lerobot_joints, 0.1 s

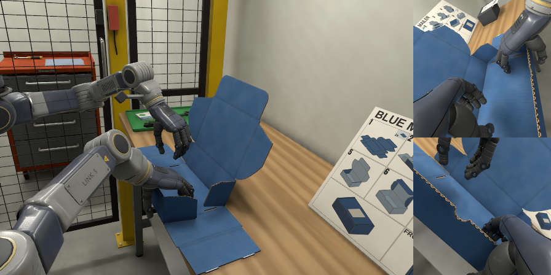R joints 37 93 -86 104 61 -63 52, 527 -58 861, 11 4 -99, 92 38 12, 74, tips 15 1 124, 21 92 126, 4 90 124, -13 93 122, -28 93 108. L joints 37 88 -65 86 83 -77 4, 553 100 929, 2 -1 -100, -72 69 -2, 36, tips 15 -21 125, 21 -73 126, 4 -72 126, -13 -73 122, -27 -75 109. Torso joints 402. Base. Camera 453 -671 1321, 24 88 -40, 97 -24 6
{"right_j1.pos": 37.1, "right_j2.pos": 93.4, "right_j3.pos": -86.0, "right_j4.pos": 103.9, "right_j5.pos": 61.1, "right_j6.pos": -63.3, "right_j7.pos": 51.8, "right_grip.pos": 77, "right_thumb_x.pos": 15.3, "right_thumb_y.pos": 1.5, "right_thumb_z.pos": 124.3, "right_index_x.pos": 21.1, "right_index_y.pos": 91.6, "right_index_z.pos": 125.6, "right_middle_x.pos": 4.1, "right_middle_y.pos": 90.0, "right_middle_z.pos": 124.3, "right_ring_x.pos": -12.6, "right_ring_y.pos": 92.7, "right_ring_z.pos": 121.6, "right_little_x.pos": -28.2, "right_little_y.pos": 93.5, "right_little_z.pos": 107.7, "left_j1.pos": 37.1, "left_j2.pos": 88.4, "left_j3.pos": -64.9, "left_j4.pos": 86.0, "left_j5.pos": 83.3, "left_j6.pos": -76.7, "left_j7.pos": 3.6, "left_grip.pos": 38, "left_thumb_x.pos": 14.8, "left_thumb_y.pos": -21.4, "left_thumb_z.pos": 124.8, "left_index_x.pos": 20.8, "left_index_y.pos": -72.5, "left_index_z.pos": 125.6, "left_middle_x.pos": 4.0, "left_middle_y.pos": -72.3, "left_middle_z.pos": 125.8, "left_ring_x.pos": -12.9, "left_ring_y.pos": -73.4, "left_ring_z.pos": 121.8, "left_little_x.pos": -27.2, "left_little_y.pos": -75.3, "left_little_z.pos": 109.1, "t1.pos": 401.9, "forward.pos": 0.0, "left.pos": 0.0, "turn_left.pos": 0.0}

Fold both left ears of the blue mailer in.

{"right_j1.pos": 36.2, "right_j2.pos": 92.8, "right_j3.pos": -87.0, "right_j4.pos": 102.1, "right_j5.pos": 63.1, "right_j6.pos": -63.8, "right_j7.pos": 50.4, "right_grip.pos": 81, "right_thumb_x.pos": 15.6, "right_thumb_y.pos": 1.4, "right_thumb_z.pos": 124.3, "right_index_x.pos": 20.4, "right_index_y.pos": 92.0, "right_index_z.pos": 125.7, "right_middle_x.pos": 5.0, "right_middle_y.pos": 95.3, "right_middle_z.pos": 127.2, "right_ring_x.pos": -12.5, "right_ring_y.pos": 92.8, "right_ring_z.pos": 121.6, "right_little_x.pos": -28.0, "right_little_y.pos": 93.2, "right_little_z.pos": 107.4, "left_j1.pos": 41.1, "left_j2.pos": 90.0, "left_j3.pos": -64.0, "left_j4.pos": 93.2, "left_j5.pos": 80.0, "left_j6.pos": -78.4, "left_j7.pos": 16.0, "left_grip.pos": 46, "left_thumb_x.pos": 14.9, "left_thumb_y.pos": -17.0, "left_thumb_z.pos": 124.7, "left_index_x.pos": 20.8, "left_index_y.pos": -76.5, "left_index_z.pos": 125.6, "left_middle_x.pos": 4.0, "left_middle_y.pos": -76.7, "left_middle_z.pos": 125.7, "left_ring_x.pos": -12.9, "left_ring_y.pos": -77.5, "left_ring_z.pos": 121.8, "left_little_x.pos": -27.2, "left_little_y.pos": -79.4, "left_little_z.pos": 109.1, "t1.pos": 401.2, "forward.pos": 0.1, "left.pos": 0.0, "turn_left.pos": 0.0}
